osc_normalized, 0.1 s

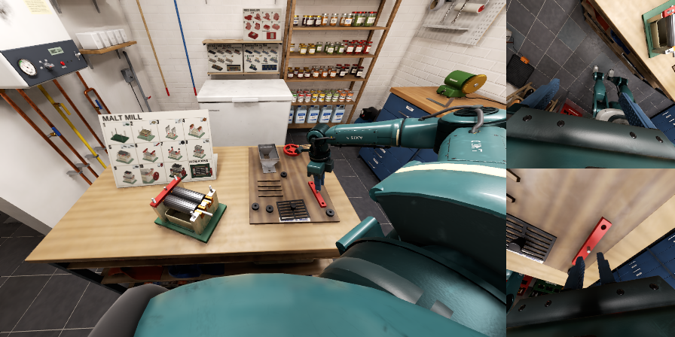R 334 -493 67, -26 -10 -96, 38 -93 0, 24. L 298 271 368, 0 0 -100, 0 -100 0, 110. Base. Head -32 43. Camera 100 -44 558, 62 -39 -68, -53 -85 0

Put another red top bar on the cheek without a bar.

[-0.003, 0.009, -0.032, -0.007, -0.011, 0.000, 0.57, 0.000, 0.000, 0.000, 0.000, 0.000, 0.000, -1.00, 0.000, 0.000, 0.000, 0.000, 0.000]
